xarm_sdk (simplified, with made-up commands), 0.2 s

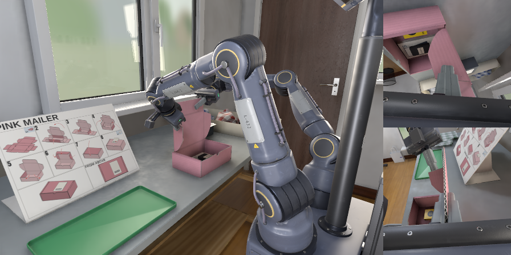R 584 -51 242, -7 91 -41, 100 7 -3, 2. L 531 118 189, 31 -62 -72, 93 5 36, 0. Base. Camera -133 734 447, 66 -70 -28, -72 -69 1
right.set_servo_cartesian([584.5, -50.5, 242.5, -176.3, -65.9, 90.7])
right.set_gripper_position(18)
left.set_servo_cartesian([531.3, 118.3, 189.0, 153.2, 36.7, 76.4])
left.set_gripper_position(0)
base.move(0.0, 0.0, 0.0)

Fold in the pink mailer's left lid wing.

right.set_servo_cartesian([586.4, -50.4, 242.7, -177.1, -66.0, 90.1])
right.set_gripper_position(0)
left.set_servo_cartesian([531.5, 92.4, 188.9, 145.8, 34.6, 71.6])
